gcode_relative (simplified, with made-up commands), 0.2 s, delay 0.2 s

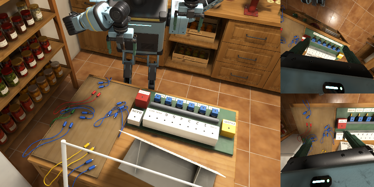R 479 -35 344, 0 0 -100, 0 100 0, 110. L 336 274 412, 0 0 -100, 0 100 0, 110. Base. Camera 1375 146 1023, -68 -7 -73, -11 99 1

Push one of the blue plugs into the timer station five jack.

M100 (base) 19.8 24.1 1.8
